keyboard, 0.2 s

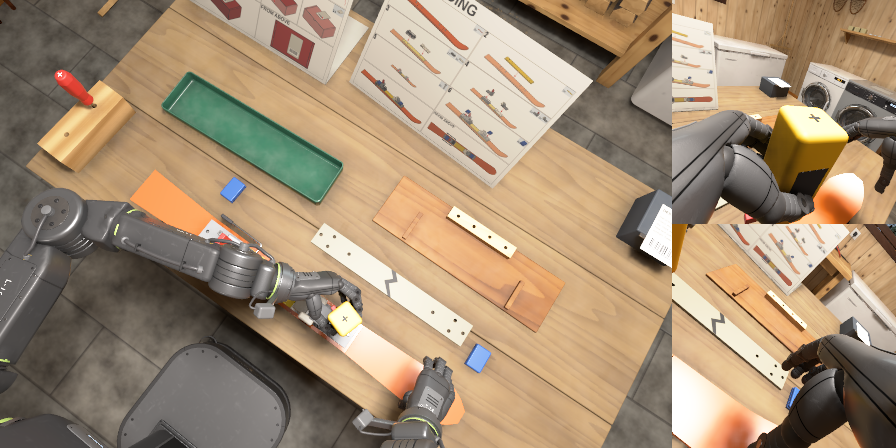R 154 821 -88, 0 100 0, 58 0 81, 74, tips 13 -4 105, 18 83 105, 3 83 106, -11 83 102, -23 81 89. L 28 770 20, 49 54 -68, -82 2 -57, 36, tips 15 -13 105, 18 -62 105, 4 -62 105, -10 -62 102, -23 -57 92. Base. Camera 972, 2 97 23, 100 -2 0

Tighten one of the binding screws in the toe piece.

R> x1 L> f2 s1 x15
